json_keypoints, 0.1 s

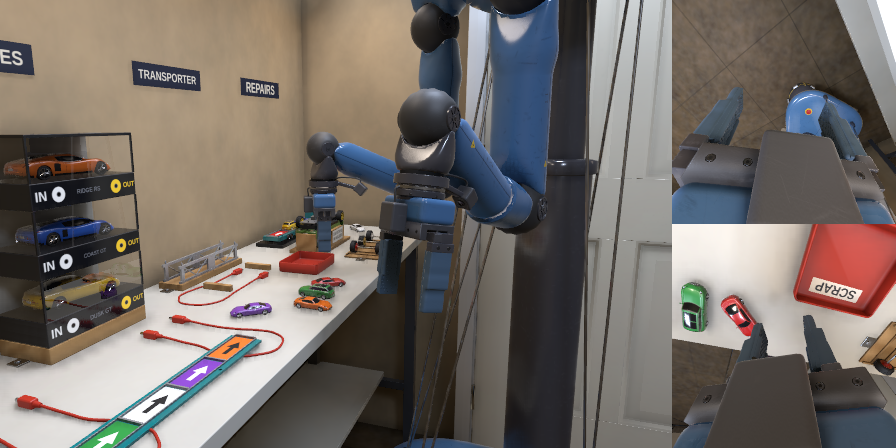R 359 -150 82, 0 -1 -100, -5 -100 1, 46. L 312 413 144, 13 11 -98, 29 -96 -7, 94. Base. Camera 485 1032 356, -13 -97 -19, -99 13 -1
{"right": {"points": [359.0, -148.9, 202.2, 361.2, -117.1, 82.0, 357.6, -182.7, 82.5]}, "left": {"points": [295.6, 399.4, 261.8, 328.1, 358.6, 139.6, 295.4, 467.5, 147.7]}, "base": [0.0, 0.0, 0.000]}

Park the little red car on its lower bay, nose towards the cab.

{"right": {"points": [358.1, -98.9, 191.0, 353.8, -65.9, 71.1, 361.6, -131.2, 70.9]}, "left": {"points": [295.5, 399.6, 261.7, 328.0, 358.8, 139.5, 295.3, 467.7, 147.6]}}
